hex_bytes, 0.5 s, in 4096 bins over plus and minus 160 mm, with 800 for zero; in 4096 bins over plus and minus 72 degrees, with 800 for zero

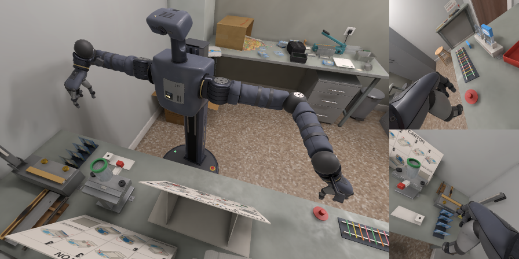R -501 499 672, 0 100 -1, -47 0 -88, 46, tips 15 5 124, 15 88 125, 6 44 74, -10 40 66, -21 39 60. L 514 671 292, 0 100 0, -99 0 15, 20, tips 15 -23 124, 15 -72 125, 6 -44 74, -10 -40 66, -21 -39 60. Base. Camera 811, 0 72 70, 100 0 0

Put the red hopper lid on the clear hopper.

80080080080080080083F80080080080080080080080080080080080080080080080C6BEA427F97FC7F9CBF800800800800800800800800800800800800800800800800800800
